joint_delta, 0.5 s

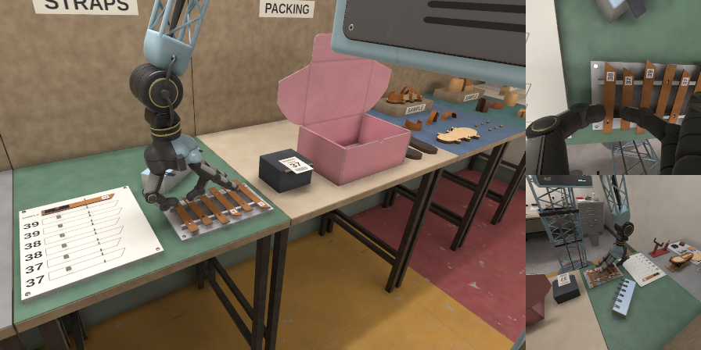R joints 3 74 24 104 100 -30 2, 608 141 53, -2 -13 -99, -14 -98 13, 19, tips 0 -23 158, 30 122 160, 0 20 160, -30 122 160. Torso joints 785. Base. Camera 12 442 496, 64 -60 -49, -66 -75 5

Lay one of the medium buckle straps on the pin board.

R489532492472490505516501t500500500i500504496m500500500r500504496 B500500500
